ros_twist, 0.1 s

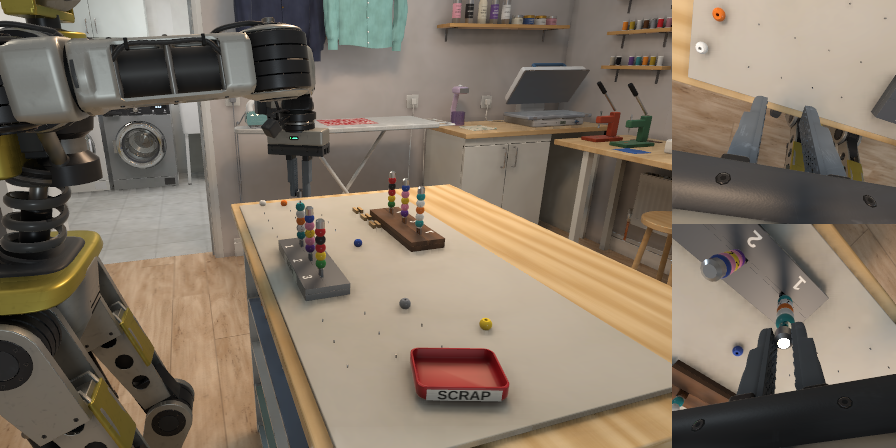R 416 84 969, 0 0 -100, -87 49 0, 15. L 396 324 1017, -1 0 -100, 17 -98 0, 30. Base. Camera 285 -800 1213, 21 92 -33, 97 -23 0

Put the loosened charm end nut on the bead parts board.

right_twist: {linear: {x: 0.094, y: -0.071, z: -0.040}, angular: {x: 0.00, y: 0.00, z: -1.43}}
right_gripper: {position: 0.000}
left_twist: {linear: {x: 0.000, y: 0.000, z: 0.000}, angular: {x: 0.00, y: 0.00, z: 0.00}}
left_gripper: {position: 0.030}
cmd_vel: {linear: {x: 0.000, y: 0.000}, angular: {z: 0.00}}
